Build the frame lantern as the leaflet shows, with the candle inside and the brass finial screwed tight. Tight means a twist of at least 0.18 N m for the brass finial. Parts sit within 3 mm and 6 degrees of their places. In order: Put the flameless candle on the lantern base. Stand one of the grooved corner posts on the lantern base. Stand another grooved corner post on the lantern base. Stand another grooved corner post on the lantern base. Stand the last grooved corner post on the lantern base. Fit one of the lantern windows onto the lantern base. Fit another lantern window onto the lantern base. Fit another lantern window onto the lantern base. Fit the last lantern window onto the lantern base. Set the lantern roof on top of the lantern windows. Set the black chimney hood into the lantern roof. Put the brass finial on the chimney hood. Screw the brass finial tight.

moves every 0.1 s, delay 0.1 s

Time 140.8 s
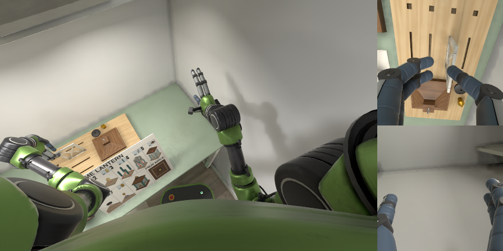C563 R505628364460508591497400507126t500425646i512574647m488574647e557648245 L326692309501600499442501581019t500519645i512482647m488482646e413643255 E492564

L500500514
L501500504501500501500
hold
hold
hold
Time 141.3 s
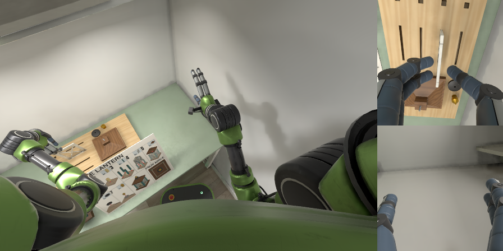C563 R505628364460507591497400507126t500425646i512574647m488574647e557648245 L325692315500600500442500581019t500519645i512482647m488482646e411642258 E492564

L501509499
L501519499
L501527498
L501527498
L501519498
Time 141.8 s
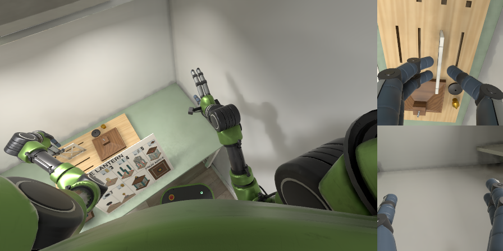C563 R505628364460508591497400507126t500425646i512574647m488574647e557648245 L325698315500600500442500581019t500519645i512482647m488482646e411642258 E492564

L502510499
hold
hold
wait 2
Lt500495500i500506499m500504500
hold
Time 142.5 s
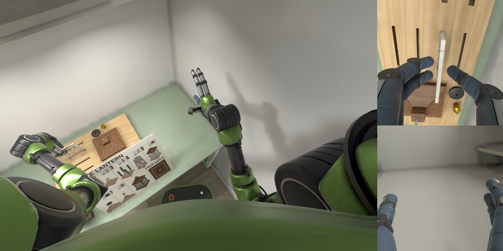C563 R505628364460508591497400507126t500425646i512574647m488574647e557648245 L325702315500600500442500581019t500519645i512482647m488482646e411642258 E492564

Lt500495500i500506500m500504500
Lt500495500i500505500m500504500
Lt500495500i500504500m500504500
Lt500495500i500505500m500504500
Lt500499500i500501500m500505500
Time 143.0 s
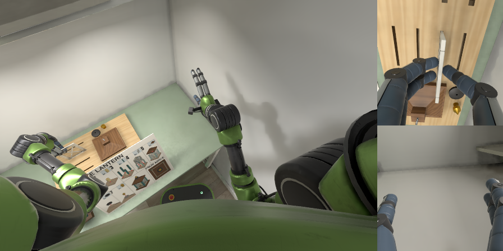C563 R505628364460508591497400507126t500425646i512574647m488574647e557648245 L325702315500600500442500581005t500511646i512490647m488488646e411642258 E492564

Lt500501500m500505500
Lt500496498i500503498m500501499
Lt500490496i500507497m500503498
Lt500486493i500510496m500507496
Lt500486494i500511496m500509496
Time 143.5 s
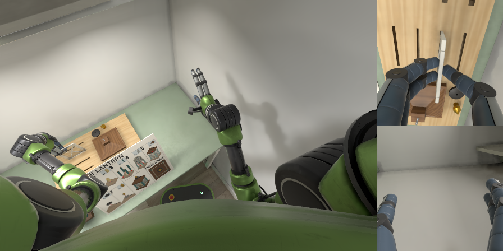C563 R505628364460508591497400507126t500425646i512574647m488574647e557648245 L325702315500600500442500581002t500510645i512491646m488490646e411642258 E492564

L501493499
L501482499t500488495
L499474497500506500500
L495472492500516499500
L490476485499530499500
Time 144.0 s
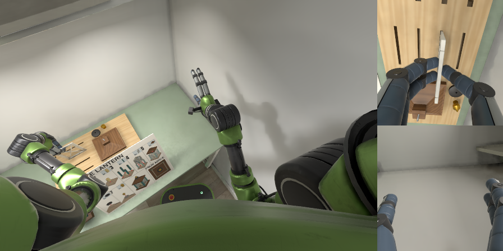C563 R505628364460508591497400507126t500425646i512574647m488574647e557648245 L325698315500600500443500582001t500509645i512491647m488491646e411642258 E492564

L484482478499543499500
L479487474499553500500
L477490471499558500500
L476493471498561500500
L475495470497561500500
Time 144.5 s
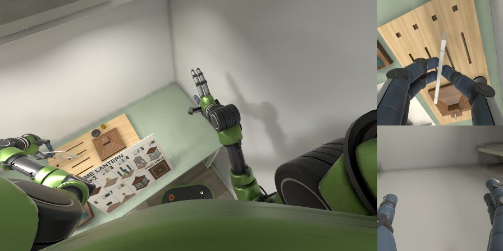C563 R505628364460508591497400507126t500425646i512574647m488574647e557648245 L319692307500600497494503600001t500509645i512491647m488491646e401638258 E492564

L474498470497562501500
L473500469497562502500
L474502469497562503500
L475503469497561504500
L477503469498561504500
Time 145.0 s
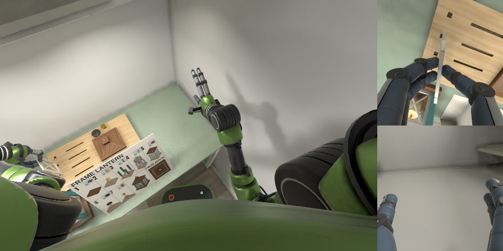C563 R505628364460508591497400507126t500425646i512574647m488574647e557648245 L309692295494600495570508571001t500509645i512491647m488491646e382625259 E492564

L478503469498561505500
L481502469499562505500
L484500468500562504500
L487497468500562503500
L490493467500562502500
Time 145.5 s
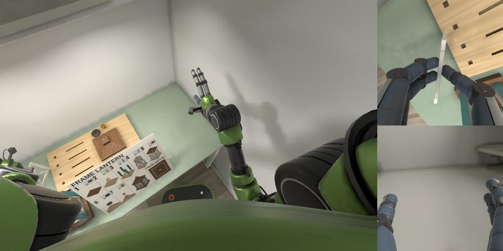C563 R505628364460508591497400507126t500425646i512574647m488574647e557648245 L300694283485599502599515496001t500509645i512491647m488491646e371613260 E492564

L494488466499562501500
L500482465498561500500
L506474465497561500500
L514464464496561500500
L523453463495560500500
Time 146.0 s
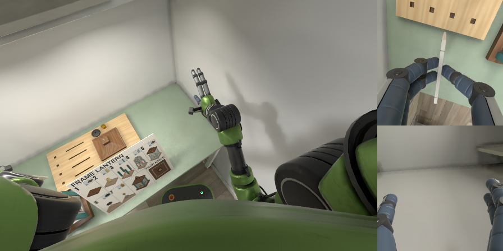C563 R505628364460508591497400507126t500425646i512574647m488574647e557648245 L297689270490599513563516424001t500509645i512491647m488491646e375619256 E492564

L533442463495556500500
L540435463496552500500
L545432463497547500500
L549438459497546501500
L551448452498547501500
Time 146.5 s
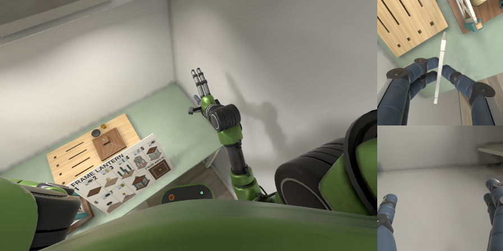C563 R505628364460508592497400507126t500425646i512574647m488574647e557648245 L308668256500599512494512401001t500509645i512491647m488491646e391634251 E492564

L551465445497549501500
L548483439497550500500
L541498442497545500500
L532505452497537500500
L522506468498526501500
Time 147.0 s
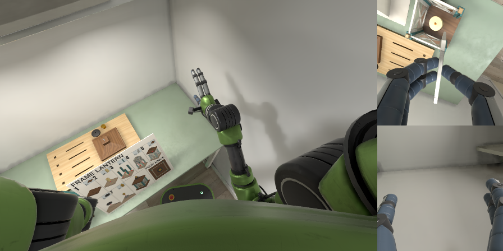C563 R505628364460507592497400507126t500425646i512574647m488574647e557648245 L327655236505600507435509424001t500509645i512491647m488491646e409643242 E492564

L512504482
hold
Lt500489495i500512495m500510496
hold
hold
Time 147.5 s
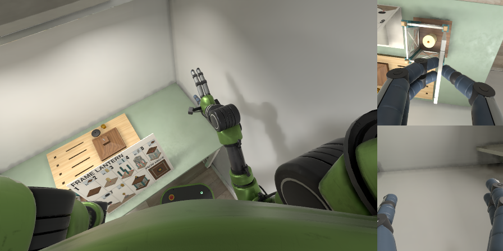C563 R505628364460508591497400507126t500425646i512574647m488574647e557648245 L332657228506600504420507441001t500509645i512491647m488491646e416646239 E492564

hold
L502503499499498500500
L502507499499497500500
L501511499499497501500
L501512500
L501509500
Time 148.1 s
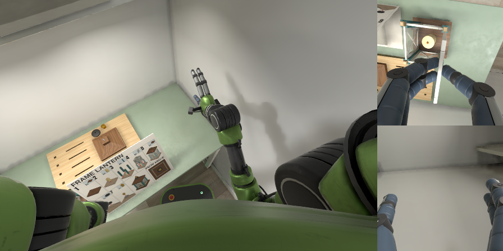C563 R505628364460508591497400507126t500425646i512574647m488574647e557648245 L332659228506600503421507439001t500509645i512492647m488491646e417646240 E492564

hold
L502502499
hold
hold
hold
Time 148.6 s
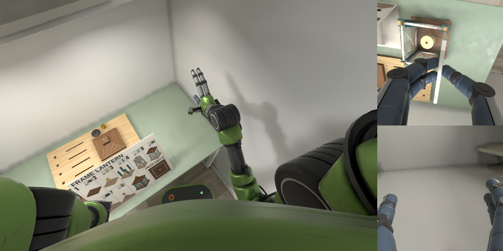C563 R505628364460508591497400507126t500425646i512574647m488574647e557648245 L332662228505600503421506438001t500509645i512492647m488491646e419646240 E492564

hold
L502500499500499500500
L503500499
L503501499
L502502499
L501503499
L501503499
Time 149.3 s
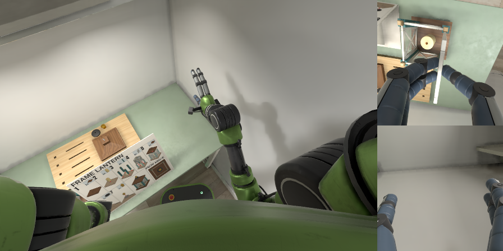C563 R505628364460508591497400507126t500425646i512574647m488574647e557648245 L333662227505600503422506438001t500509645i512492647m488491646e419647240 E492564

L501503500
hold
hold
hold
hold
L501509499
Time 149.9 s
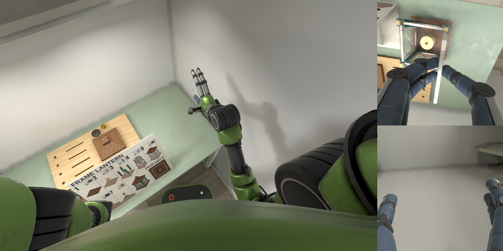C563 R505628364460508591497400507126t500425646i512574647m488574647e557648245 L333664228505600503422506438001t500509645i512492647m488491646e420647240 E492564

L501520499
L501533499
L501541499
L501546499
L501548500
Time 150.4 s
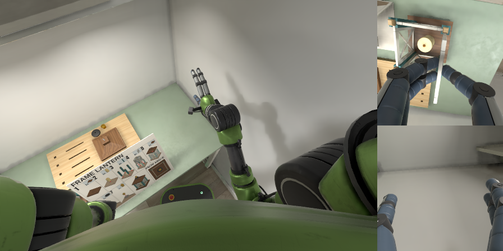C563 R505628364460508591497400507126t500425646i512574647m488574647e557648245 L332674228505600503422506438001t500509645i512492647m488491646e423647240 E492564

L501548500
L500546500
L501539500
L501531499500501500500
L501523499
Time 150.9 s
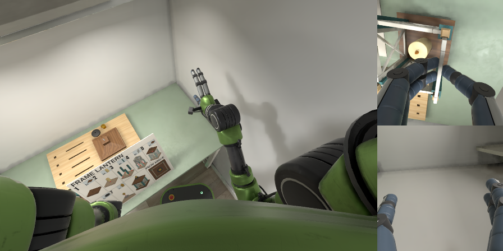C563 R505628364460508591497400507126t500425646i512574647m488574647e557648245 L332692228506600503422506438001t500509645i512492647m488491646e428648240 E492564

L501517499
L501511499
hold
Lt500490496i500512494
hold
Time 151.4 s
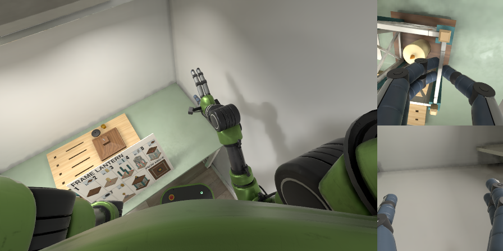C563 R505628364460508591497400507126t500425646i512574647m488574647e557648245 L332698228506600503422506438001t500509645i512492646m488491646e429648240 E492564

hold
L501499500t500495498i500506498m500505498
Lt500499500i500500501m500499500
L501498500t500501500i500498500m500498500
L501496499t500502500i500497500m500497500
L501488499t500504499i500497499m500497499
L501479501t500508500i500492500m500493500
L504473509t500516500i500485500m500485500
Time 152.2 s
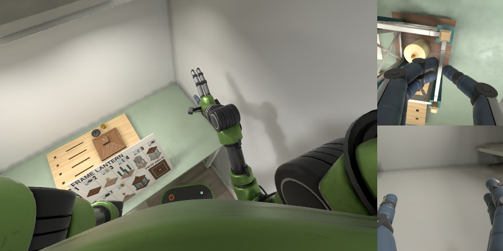C563 R505628364460508591497400507126t500425646i512574647m488574647e557648245 L332696228506600503422506438008t500513645i512488647m488487646e429648240 E492564

L509473521t500522500i500478500m500478500
L517478540t500517500m500483500
L524484556501501500500
L529490569
L531494575501501501500
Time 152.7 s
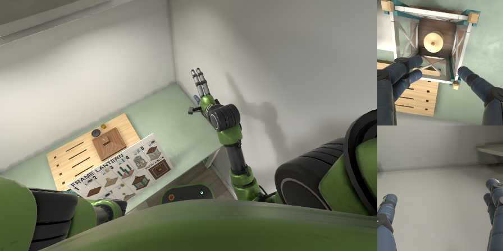C563 R505628364460507592497400507126t500425646i512574647m488574647e557648245 L337687241505600503421506439053t500536645i512466647m488465646e431649242 E492564

L532499578500501501500
L532504579500501501500
L532508579500501501500
L532511578500501501500
L533513578500502501500
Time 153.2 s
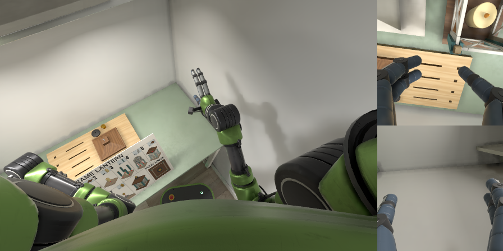C563 R505628364460508592497400507126t500425646i512574647m488574647e557648245 L348688271503600502420504440054t500536645i512465647m488465646e436649243 E492564

L533514578500502501500
L533515578500501501500
L532515578500501501500
L532517578500501501500
L531518577500501501500
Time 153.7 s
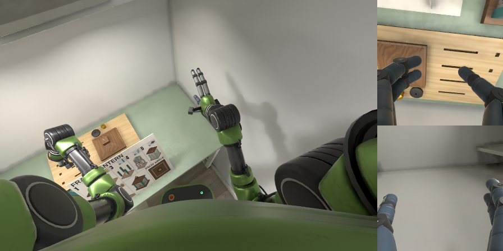C563 R505628364460508592497400507126t500425646i512574647m488574647e557648245 L360694302501600501419502441054t500536645i512465647m488465646e433649249 E492564

L530519573500501501500
L528518568500501501500
L523515555
L518511540
L511506523
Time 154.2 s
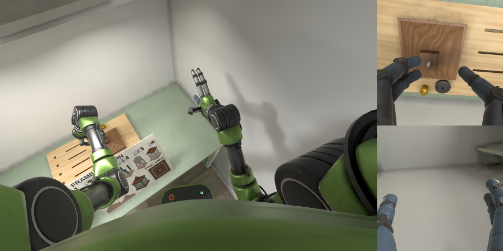C563 R505628363460508592497400507126t500425646i512574647m488574647e557648245 L371701329500600499418500442054t500536645i512465647m488465646e428645263 E492564

hold
hold
hold
hold
hold
hold
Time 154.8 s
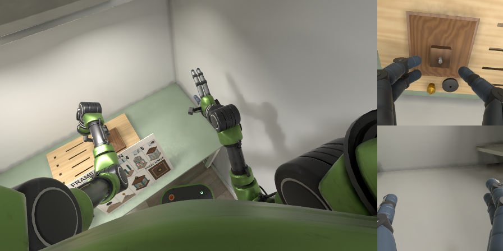C563 R505628363460508591497400507126t500425646i512574647m488574647e557648245 L372702334500600500418500442054t500536645i512465647m488465646e428644268 E492564

L500507500
L500516499
L500526499
L500531499
L500530499
L501525499
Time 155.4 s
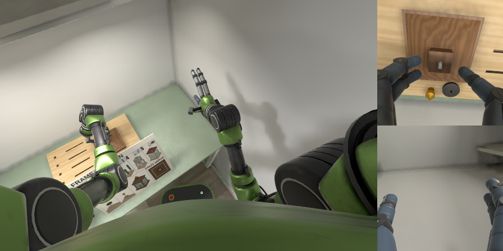C563 R505628363460508591497400507126t500425646i512574647m488574647e557648245 L372709334500600500418500442054t500536645i512465647m488465646e427644268 E492564

L501516499
L501508499
hold
hold
hold
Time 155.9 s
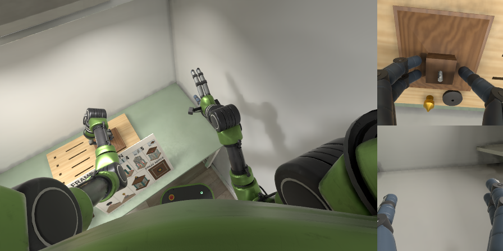C563 R505628363460508591497400507126t500425646i512574647m488574647e557648245 L372716334500600500418500442054t500536645i512465647m488465646e427644269 E492564

Lt500496500i500504500m500504500
Lt500495500i500505500m500505500
Lt500495500i500505500
Lt500495500i500505500m500505500
Lt500495500i500505500m500504500
Lt500495500i500505500m500505500
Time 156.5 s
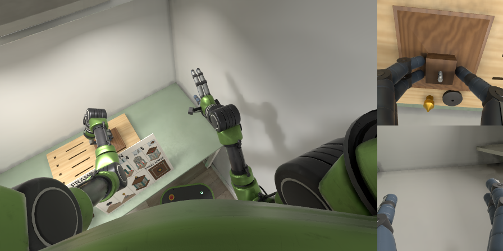C563 R505628363460508591497400507126t500425646i512574647m488574647e557648245 L372716334500600500418500442044t500531646i512470647m488470646e427644269 E492564

Lt500495500i500505500m500504500
Lt500501500i500501500m500504500
Lt500495499i500504499
Lt500484494i500512496m500511497
Lt500474490i500519494m500518495
Lt500473489i500521493m500520493
L501497499i500522493
L500486498m500520493
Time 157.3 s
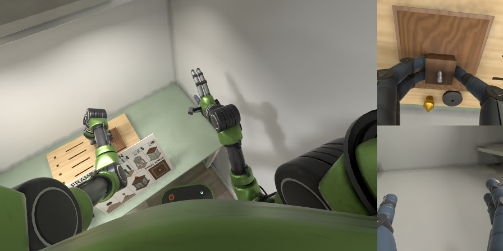C563 R505628363460508591497400507126t500425646i512574647m488574647e557648245 L372716334500600500418500442034t500525645i512474646m488474646e427644269 E492564

L498472494
L491455482
L483442469
L476436455500499500500
L472434447
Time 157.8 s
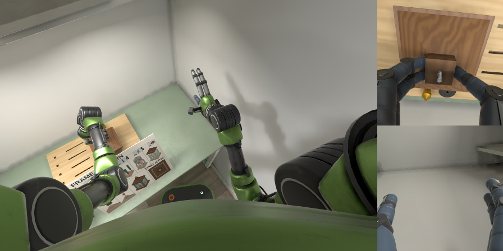C563 R505628363460508591497400507126t500425646i512574647m488574647e557648244 L370705329500600500418500442034t500525645i512474646m488474646e428645264 E492564

L470434443499499499500
L469434442
L468434442499500499500
L468435441499500498500
L469436440499500498500
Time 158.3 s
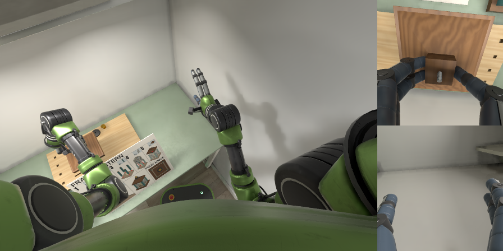C563 R505628364460507591497400507126t500425646i512574647m488574647e557648245 L359680309501600500419501442034t500525645i512474646m488474646e428647257 E492564

L469438438499500497500
L470442434499501497500
L472449428499501497500
L477466421499502498500
L483485416499502499500
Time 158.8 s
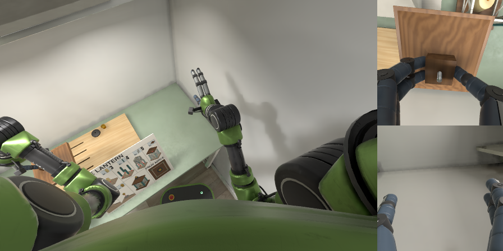C563 R505628364460508591497400507126t500425646i512574647m488574647e557648245 L347657284505600500419504442034t500525645i512474646m488474646e420646255 E492564

L490509416499502501500
L496529419499501503500
L501543427500499505500
L503550437500497505500
L504545451500497505500
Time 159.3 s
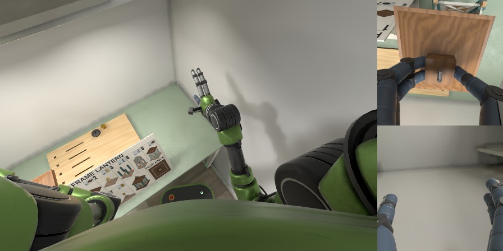C563 R505628364460507591497400507126t500425646i512574647m488574647e557648245 L342660253505600500418504444034t500525644i512474646m488474646e426648245 E492564

L504535465500497504500
L503521479
hold
hold
hold
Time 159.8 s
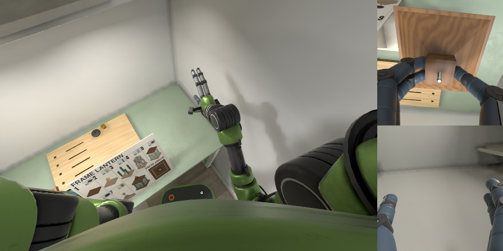C563 R505628364460508591497400507126t500425646i512574647m488574647e557648245 L343673239500600500419500441034t500525644i512474646m488474646e437649241 E492564

hold
hold
L501505499501501499500
L500510499
L500514498501501498500
L501513499501500499500
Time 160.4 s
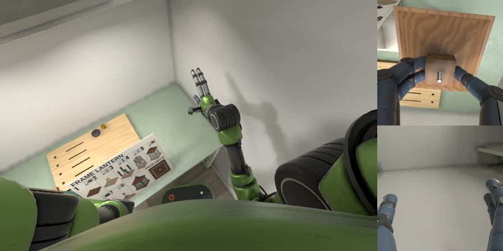C563 R505628364460508591497400507126t500425646i512574647m488574647e557648245 L343675238501600500419501441034t500525644i512474646m488474646e437649241 E492564

L501511499
L501510499
L501507499
Lt500475491m500521493
hold
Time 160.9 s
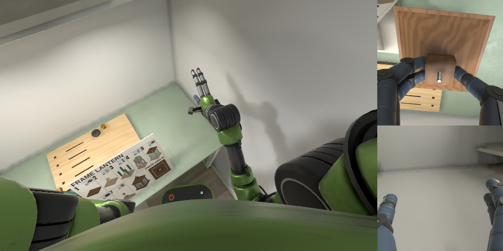C563 R505628364460508591497400507126t500425646i512574647m488574647e557648245 L343680238502600501419502441034t500525644i512474646m488474646e438649241 E492564

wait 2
Lt500487496i500511497m500511497
Lt500501500i500501500m500501500
L501498499t500501500i500499500m500499500
L501496499t500502500i500497500m500497500
L501488499t500503500i500496500m500496500
L501479501500501500500t500508500i500492500m500493500
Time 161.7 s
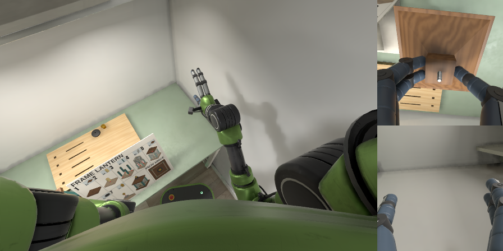C563 R505628364460508591497400507126t500425646i512574647m488574647e557648245 L343680238501600501419502441039t500528645i512472647m488472647e438649241 E492564

L499475514500504501500t500512500i500490500m500490500
L498478530499508501500
L497489551499514502500i500495500
L498502567499519502500t500502501
L501517577499521501500
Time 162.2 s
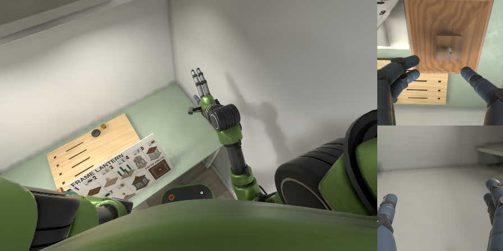C563 R505628364460507592497400507126t500425646i512574647m488574647e557648246 L342673248500600500414500449061t500540645i512461647m488462647e436649242 E492564

L504527580500522501500m500499500
L506533581501522500500
L507535581501522500500
L507535581501522500500
L507535581501522500500
